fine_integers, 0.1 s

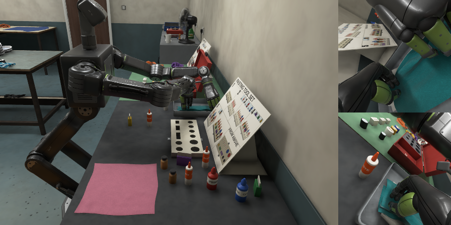R 488 151 23, 6 0 -100, 1 100 0, 8, tips 15 35 124, 21 58 125, 4 58 125, -12 59 122, -27 61 109. L 660 151 23, 34 1 -94, 1 100 1, 8, tips 15 -35 124, 21 -57 125, 4 -58 125, -12 -58 122, -28 -61 109. Base. Camera 367 -1126 620, 2 90 -44, 100 -2 2
48834,15125,2319,113,30864,0,773,1530,3507,12436,2096,5763,12536,423,5798,12488,-1249,5916,12166,-2713,6091,10919,65983,15107,2320,125,27911,110,765,1469,-3517,12427,2125,-5734,12496,385,-5830,12528,-1239,-5836,12209,-2767,-6102,10929,0,0,0

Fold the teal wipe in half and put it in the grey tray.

48780,15038,3949,121,30858,-5,1652,1481,2853,12549,2097,6069,12537,423,5997,12588,-1249,6116,12166,-2713,6291,10919,66055,15547,3534,125,27911,118,954,1464,-3500,12430,2112,-6096,12683,386,-5849,12536,-1237,-5844,12207,-2760,-6110,10927,8,3,0
